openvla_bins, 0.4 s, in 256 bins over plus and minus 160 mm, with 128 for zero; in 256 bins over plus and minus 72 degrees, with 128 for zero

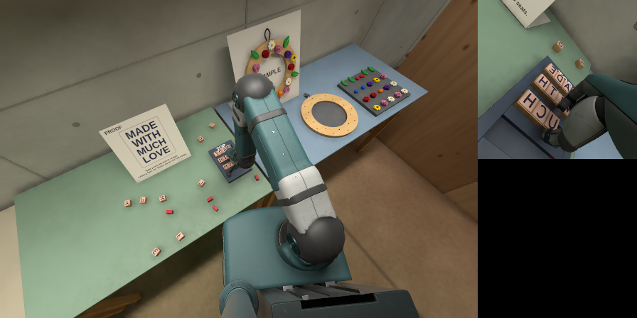R -26 14 1029, 10 43 90, -52 -74 41, 12, tips 15 28 124, 16 66 125, 6 45 63. Base. Camera 945, 0 -49 -87

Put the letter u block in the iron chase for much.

128 128 127 128 128 128 31 127 118 130 127 138 131 128 128 128 128 128 128
